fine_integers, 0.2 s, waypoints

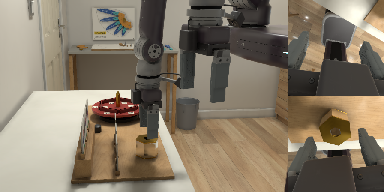R 391 -177 90, -1 0 -100, -19 -98 0, 78. L 404 90 273, 0 0 -100, 0 -100 0, 94. Base. Camera 771 620 444, -40 -87 -28, -91 41 1
39089,-17651,8997,-31268,2983,144,7800,40377,9004,27331,-31412,2,28,9400,0,0,0

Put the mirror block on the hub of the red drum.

39089,-17711,6209,-31263,2985,129,7800,40405,9007,27319,-31404,1,17,9400,5,-1,1
